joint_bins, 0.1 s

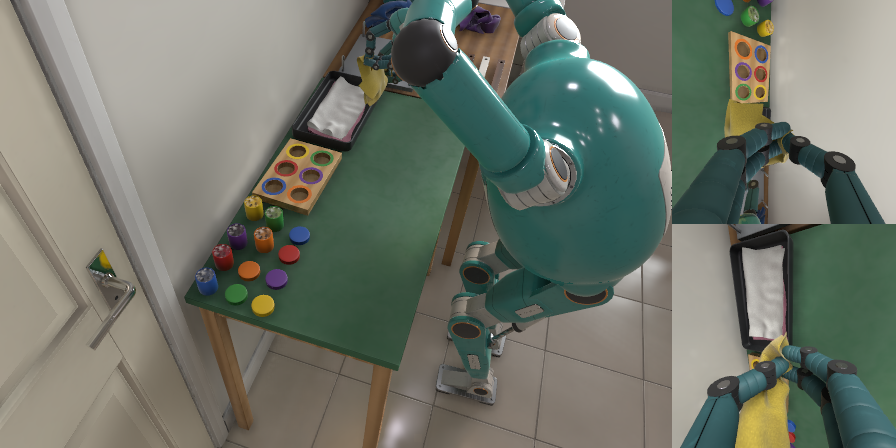R joints 141 76 -91 136 91 -78 -90, 434 -146 208, 41 0 -91, -91 -1 -41, 0, tips 0 -3 141, 12 6 145, -12 3 145. L joints 163 51 -91 121 -89 83 103, 446 2 344, 70 0 -71, 71 0 70, 0, tips 0 2 143, 12 -1 144, -12 -5 147. Torso joints 388. Base. Camera 181 1010 1009, 21 -62 -76, -94 -33 1

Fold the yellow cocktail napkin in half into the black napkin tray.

128 128 128 128 128 128 128 0 128 128 128 128 128 128 128 128 128 128 128 128 128 128 128 128 0 128 128 128 128 128 128 128 128 128 128 128 128 128
